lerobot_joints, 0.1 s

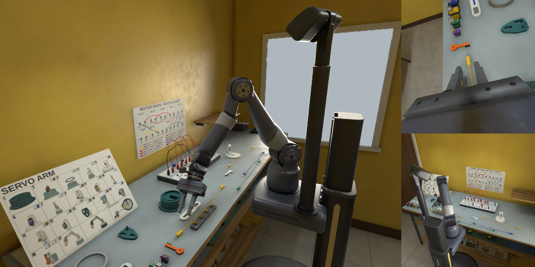R joints -39 42 103 84 37 52, 348 404 74, -6 72 -69, 100 8 0, 30. Torso joints 525. Base. Camera -106 1036 606, 49 -83 -27, -87 -50 -3
{"j1.pos": -38.9, "j2.pos": 41.7, "j3.pos": 103.5, "j4.pos": 83.9, "j5.pos": 36.9, "j6.pos": 51.9, "grip.pos": 27, "t1.pos": 524.9, "forward.pos": 0.0, "left.pos": 0.0, "turn_left.pos": 0.0}

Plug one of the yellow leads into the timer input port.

{"j1.pos": -40.9, "j2.pos": 46.0, "j3.pos": 104.8, "j4.pos": 100.9, "j5.pos": 37.9, "j6.pos": 38.4, "grip.pos": 27, "t1.pos": 524.9, "forward.pos": 0.0, "left.pos": 0.1, "turn_left.pos": 0.0}
